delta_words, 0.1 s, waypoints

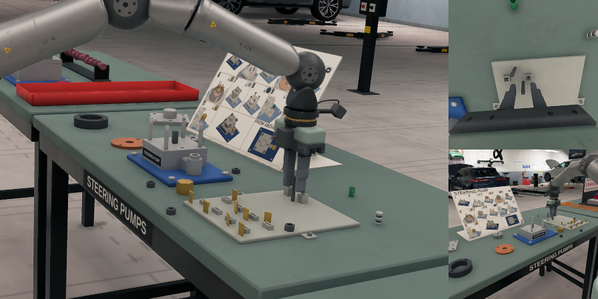R 171 420 1395, 1 100 1, 51 0 -86, 30. Base. Camera 460, 2 25 97, 100 -7 0

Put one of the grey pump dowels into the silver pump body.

R up 1 tipaway 0 close 30
